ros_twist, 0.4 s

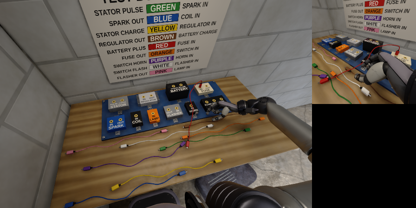R 384 -353 100, -16 70 -69, 98 21 0, 14, tips 13 20 104, 13 58 105, 5 37 62, -8 34 55. Base. Head -14 52. Camera 123 -22 611, 60 -15 -78, -25 -97 0

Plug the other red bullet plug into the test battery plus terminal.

twist: {linear: {x: -0.037, y: 0.107, z: -0.035}, angular: {x: -0.06, y: -0.06, z: 0.95}}
gripper: {position: 0.014}
thumb: {thumb_x: 0.000, thumb_y: 0.000, thumb_z: 0.000}
index: {index_x: 0.000, index_y: 0.000, index_z: 0.000}
middle: {middle_x: 0.000, middle_y: 0.000, middle_z: 0.000}
ring: {ring_x: 0.000, ring_y: 0.000, ring_z: 0.000}
cmd_vel: {linear: {x: 0.000, y: 0.000}, angular: {z: 0.000}}
head: {pan: 0.00, tilt: 0.00}
